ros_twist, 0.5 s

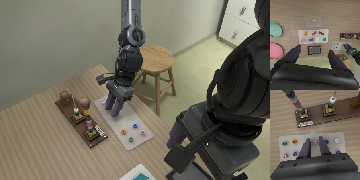R 287 -346 44, 39 -14 -91, -35 -94 0, 30. L 536 14 375, 4 -17 -98, -53 -84 12, 94. Base. Camera 753 34 759, -60 -36 -71, -52 86 0

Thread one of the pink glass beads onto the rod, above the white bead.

right_twist: {linear: {x: -0.001, y: 0.000, z: -0.045}, angular: {x: 0.00, y: 0.00, z: 0.00}}
right_gripper: {position: 0.030}
left_twist: {linear: {x: 0.000, y: 0.000, z: 0.000}, angular: {x: 0.00, y: 0.00, z: 0.00}}
left_gripper: {position: 0.094}
cmd_vel: {linear: {x: 0.000, y: 0.000}, angular: {z: 0.000}}
